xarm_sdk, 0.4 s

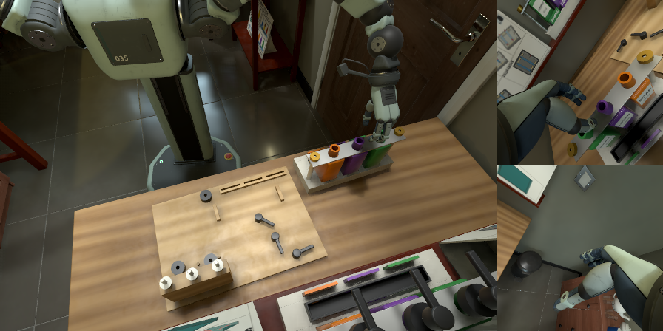R 475 -329 1239, 1 1 -100, 96 -29 0, 81, tips 13 -10 103, 18 89 104, 3 90 105, -11 90 102. L 380 596 977, -1 -1 -100, -99 -12 1, 37, tips 13 -15 104, 20 -64 105, 5 -64 105, -8 -34 56. Base. Camera 812 277 1536, -54 1 -84, 7 100 -3
right.set_servo_cartesian([475.5, -328.7, 1238.8, 179.7, -0.4, 73.3])
right.set_gripper_position(850)
right.move_thumb(12.6, -10.4, 103.3)
right.move_index(17.7, 89.0, 104.3)
right.move_middle(3.3, 89.6, 105.3)
right.move_ring(-10.5, 89.9, 102.2)
left.set_servo_cartesian([380.0, 596.2, 977.3, 179.5, -0.3, -83.1])
left.set_gripper_position(389)
left.move_thumb(12.7, -14.7, 104.4)
left.move_index(20.2, -64.0, 105.4)
left.move_middle(5.2, -64.3, 105.0)
left.move_ring(-8.1, -33.6, 55.6)
base.move(0.0, 0.0, 0.0)

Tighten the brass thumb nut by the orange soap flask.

right.set_servo_cartesian([475.6, -328.6, 1238.8, 179.8, -0.4, 73.2])
left.set_servo_cartesian([359.4, 678.9, 975.2, 179.8, 0.0, -55.8])
left.move_thumb(12.5, -14.4, 104.4)
left.move_index(20.1, -64.1, 105.4)
left.move_middle(5.2, -64.2, 105.5)
left.move_ring(-8.1, -33.6, 55.7)
base.move(0.1, 0.0, 0.0)
